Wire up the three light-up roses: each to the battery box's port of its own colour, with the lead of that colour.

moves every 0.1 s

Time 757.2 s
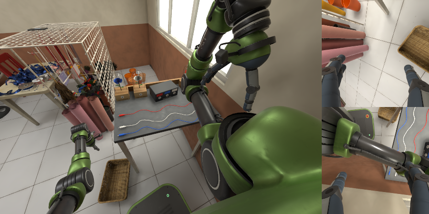C545 R552550316500600499450501586126t500425646i512574647m488574647e542574361 L369705351476588541544548424126t500575645i512426647m488426647e418634267

R500499499 L500499499
L500498499
R500496499e498498500 L500496499e499495502
R500492498e498495500 L500492499e499491501
R500488498e498490500 L500488499e499486501
R500484498e498486500 L500483499e499482501
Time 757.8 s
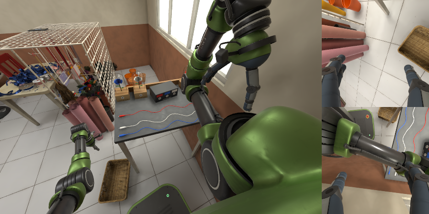C545 R552550316500600499450501586126t500425646i512574647m488574647e542574361 L369705351476588541544548424126t500575645i512426647m488426647e418635267

R500480498e498482500 L500479499e499478502
R500475499e498478500 L500475499e499475501
R500471499e498473500 L501471499e500473501
R500467498e498470500 L501467499e500472501
R500468498e498470500 L501468499e500471501
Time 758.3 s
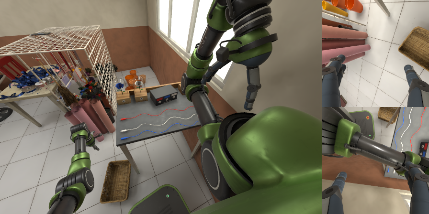C545 R552549316500600499450501586126t500425646i512574647m488574647e542574361 L369704351476588541544548424126t500575645i512426647m488426647e418635267

R500469498e498471500 L500469499e499470501
R500470499e498472500 L500470499e499470501
R500471499e498473500 L500470499e499470502
R500471499e498473500 L500471499e499470502
R500471498e498474500 L500471499e499470502
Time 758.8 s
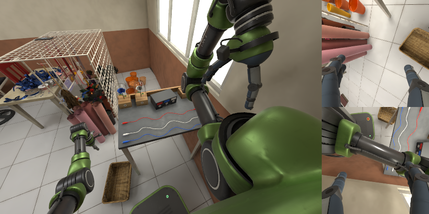C545 R552548316500600499450501586126t500425646i512574647m488574647e542573361 L369703351476588541544548424126t500575645i512426647m488426647e418635267

R500473498e498475500 L500472499e499470502
R500472498e498474500 L500472499e499470502
R500473498e498475500 L500472499e499470502
R500471499e498473500 L500471499e499470501
R500472499e498474500 L500471499e499470501
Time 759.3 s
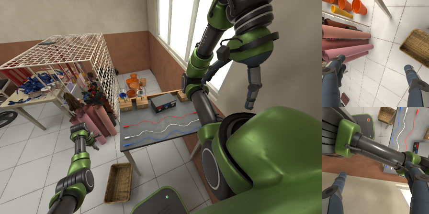C545 R552548316500600499450501586126t500425646i512574647m488574647e542573361 L369703351476588541544548424126t500575645i512426647m488426647e418635267

R500472499e498475500 L500472499e499470502
R500473498e498475500 L500473499e499471502
R500473498e498475500 L500473499e499472502
R500473498e498475500 L500473499e499472501
R500473498e498475500 L500472498e499472501
